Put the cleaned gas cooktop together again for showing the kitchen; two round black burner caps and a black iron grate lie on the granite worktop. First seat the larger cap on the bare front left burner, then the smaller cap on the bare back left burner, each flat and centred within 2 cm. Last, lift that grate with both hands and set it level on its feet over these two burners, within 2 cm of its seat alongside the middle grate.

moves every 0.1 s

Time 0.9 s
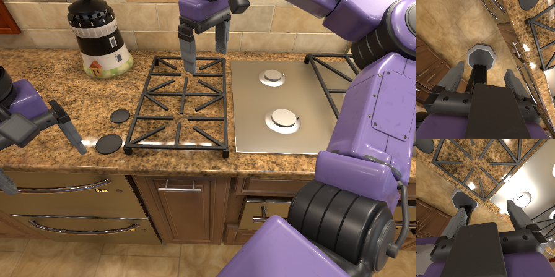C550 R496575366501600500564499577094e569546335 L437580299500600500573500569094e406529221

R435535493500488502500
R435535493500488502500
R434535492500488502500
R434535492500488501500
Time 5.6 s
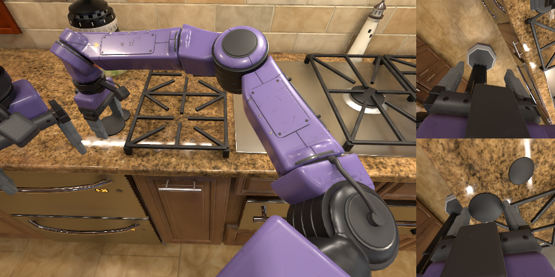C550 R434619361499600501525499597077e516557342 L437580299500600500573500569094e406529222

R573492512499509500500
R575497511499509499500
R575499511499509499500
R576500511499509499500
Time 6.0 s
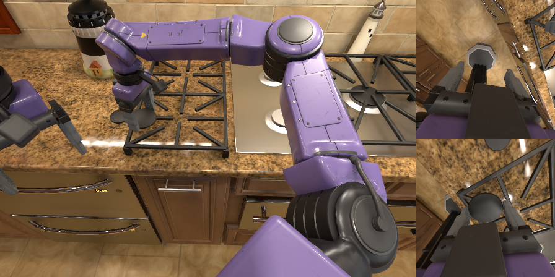C550 R457617364499600500534500594077e539556346 L437580299500600500573500569094e406529221

R576500512500508499500
R576500512500509499500
R576500512500509499500
R575500511499509500500
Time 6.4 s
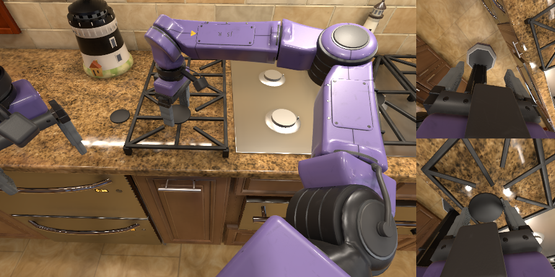C550 R481617369499600501543500590077e561559344 L437580299500600500573500569094e406529221

R575500511499509499500
R576500511499509499500
R576501512500509499500
R575501512500509499500
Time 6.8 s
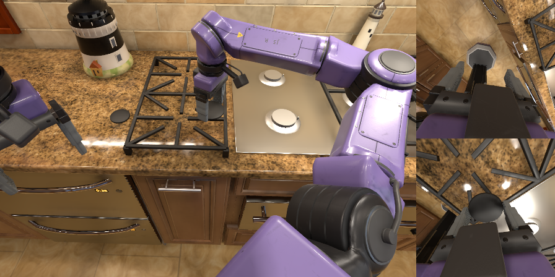C550 R504617373499600500551500586077e580568337 L437580299500600500573500569094e406529221

R575501512500509499500
R575501511499509499500
R575500511499509499500
R575501511500509499500
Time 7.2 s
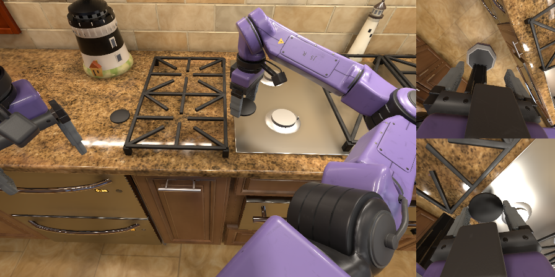C550 R525617376499600500558500581077e593582327 L437580299500600500573500569094e406529221

R576501512500509499500
R575504512500509499500
R568516511500509499500
R558529509500508499500
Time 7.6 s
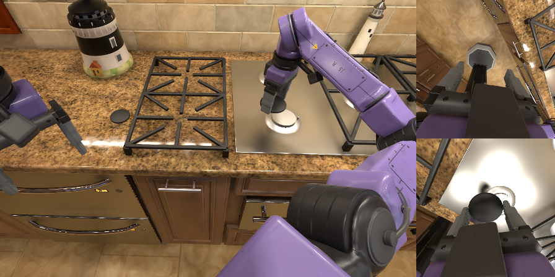C550 R550618381499600500567501575077e599591317 L437580299500600500573500569094e406529221

R539537506e509515480
R522537503
R510530501500501499500
R503521500
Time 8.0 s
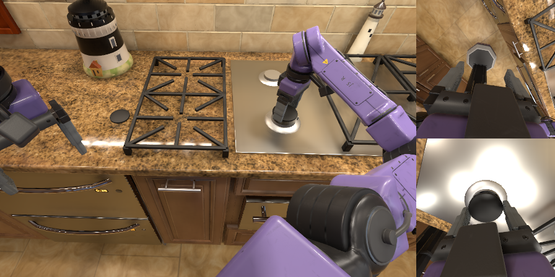C550 R560630382500600500570500572077e601596312 L437580299500600500573500569094e406529221

R501512500
hold
hold
hold
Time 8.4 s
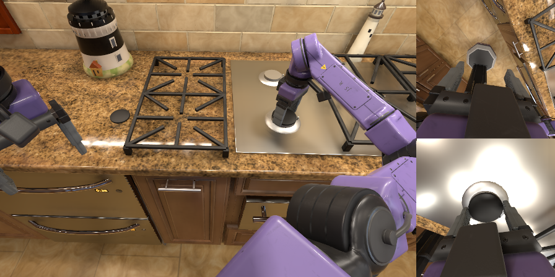C550 R560633382500600500570500571077e602597311 L437580299500600500573500569094e406529221

R500501499500500500518
hold
hold
R500500500
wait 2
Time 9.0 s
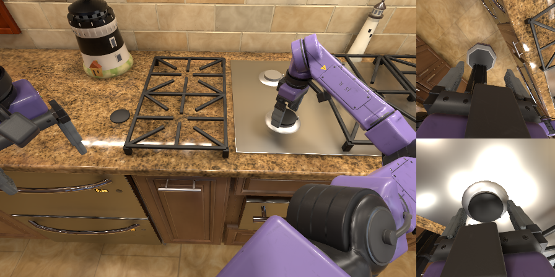C550 R561633382500600500570500571094e602597311 L437580299500600500573500569094e406529221

R500491500
R499481500
R493466500501498501500
R483456500501497502492
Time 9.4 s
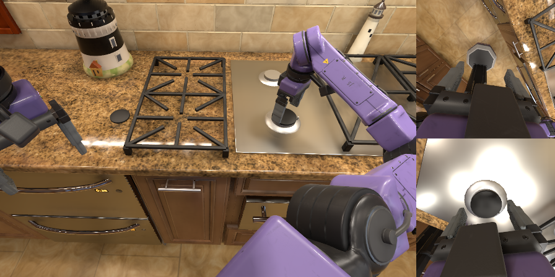C550 R560626382499600501569500572093e602595312 L437580299500600500573500569094e406529221

R465459501502495503500
R447469503502494504500
R434482504503493505500
R427491504503493505500
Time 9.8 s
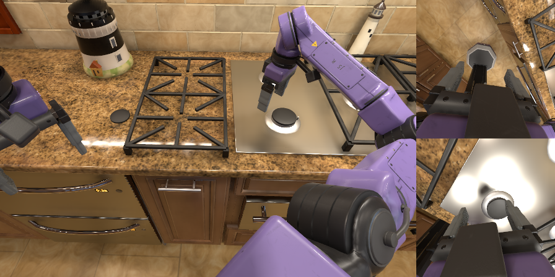C550 R546617383496600503565501576086e598590320 L437580299500600500573500569094e406529221

R425496503503493506500
R424498503503493506500
R424499503503493506500
R424500503503493506500
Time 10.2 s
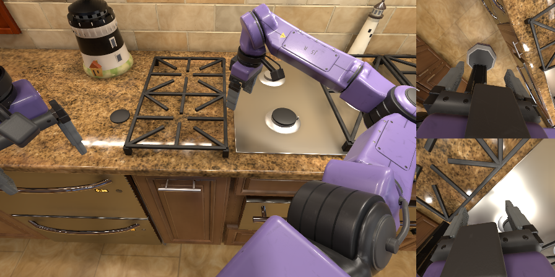C550 R520616384490599505558501582086e591580329 L437580299500600500573500569094e406529221

R424500504503493506500
R423500504503493507500
R423500504503493507500
R422500503503493507500e451470521
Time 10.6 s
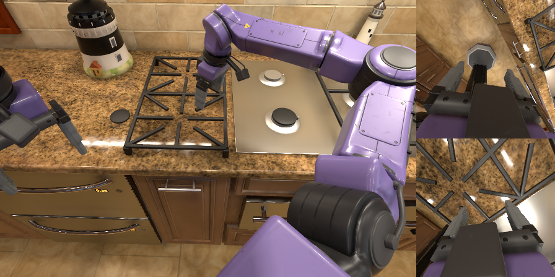C550 R496616386485599507551502586086e578564337 L437580299500600500573500569094e406529221

R422500503503493507500
R421500503503493507500
R422500503503493507500
R422500503504492507500
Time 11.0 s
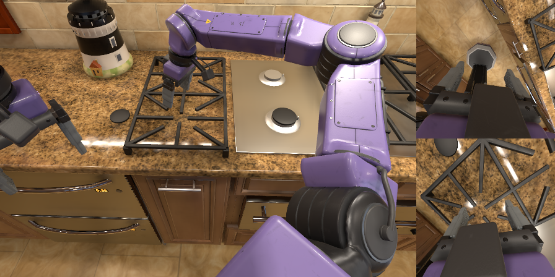C550 R472616387478597509544502590086e561557343 L437580299500600500573500569094e406529221

R422500503504492507500
R422499504504492507500
R422500504503493506500
R423501504503493506500
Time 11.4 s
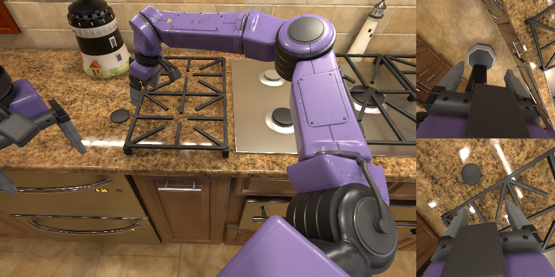C550 R448615388472595510537501593086e541555346 L437580299500600500573500569094e406529221

R424506504503493506500
R428514503504493506500
R443530502503494506500
R461544502
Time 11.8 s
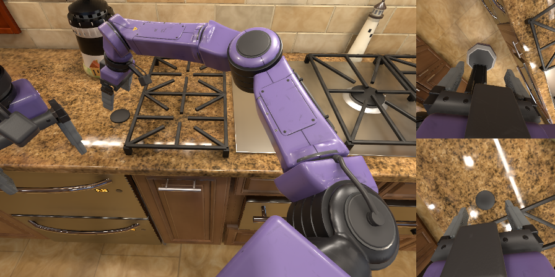C550 R427621389466594510530501596086e521560344 L437580299500600500573500569094e407529221

R479546502502497503500
R490539502
R496525501
hold
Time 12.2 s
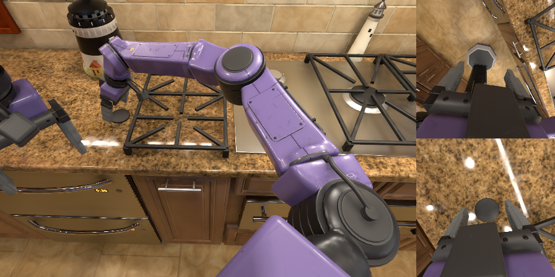C550 R423632389464593510528500596086e516567343 L437580299500600500573500569094e406529221

hold
hold
hold
hold
R501505500
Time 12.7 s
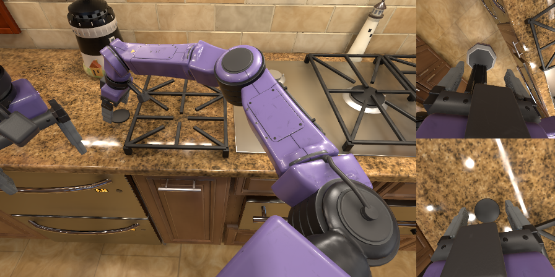C550 R423633389464593511528500596086e516568344 L437580299500600500573500569094e406529221

R500509500
R500512500
R500512500
R500509500
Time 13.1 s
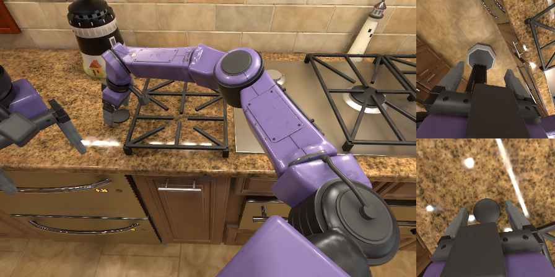C550 R423636389464593511528500596086e515570344 L437580299500600500573500569094e406529221

hold
hold
R500501500500500500460
R500501500500500500460
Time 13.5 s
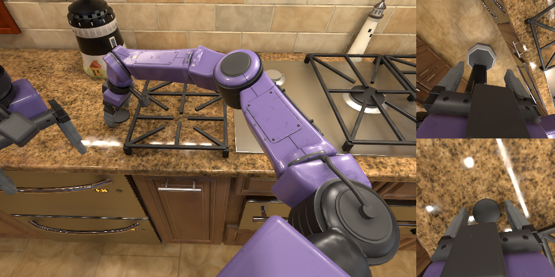C550 R423637389464593510528500596072e515570344 L437580299500600500573500569094e406529221

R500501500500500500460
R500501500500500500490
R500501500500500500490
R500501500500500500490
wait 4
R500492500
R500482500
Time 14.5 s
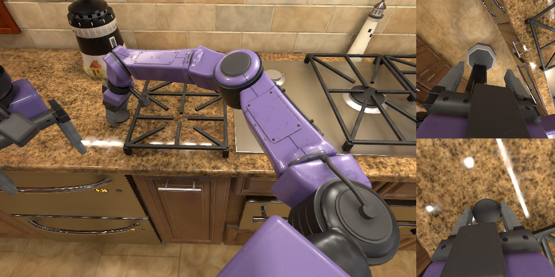C550 R423637389464593510528500596065e515570344 L437580299500600500573500569094e406529221

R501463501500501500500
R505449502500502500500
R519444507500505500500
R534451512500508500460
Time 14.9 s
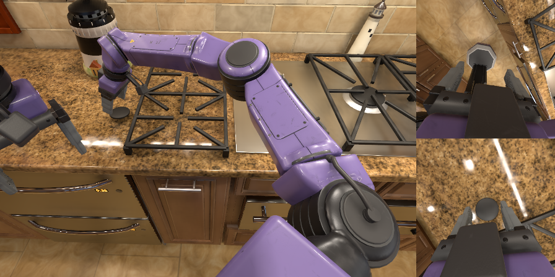C550 R425624390464593512530500595066e518564344 L437580299500600500573500569094e406529221

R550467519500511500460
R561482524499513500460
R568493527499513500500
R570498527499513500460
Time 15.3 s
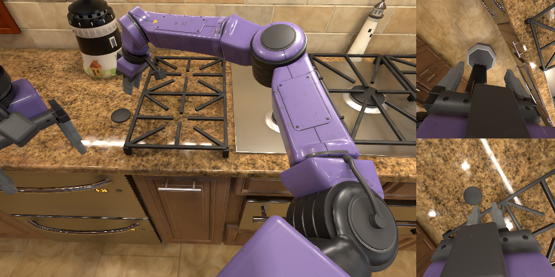C550 R442615397465592516542500591026e533558346 L437580299500600500573500569094e406529221

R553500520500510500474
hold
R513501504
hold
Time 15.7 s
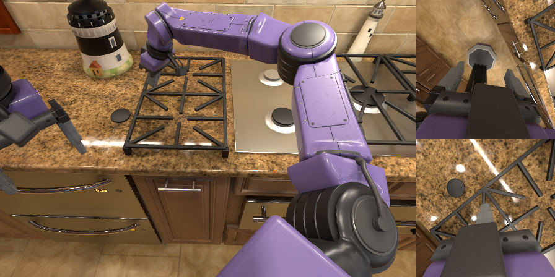C550 R454615402466592519549500587000e543558346 L437579299500600500573500569094e406529221

hold
hold
R500500499500500500540
R494500497500500500540
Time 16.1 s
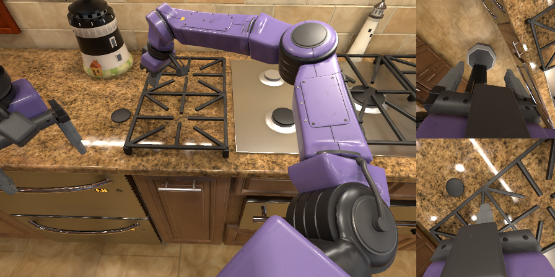C550 R455615402467592519549500587006e544558346 L437580299500600500573500569094e406529221

R485500494500499500540
R472500489500497500540
R460500485500495500540
R450500480500491500500
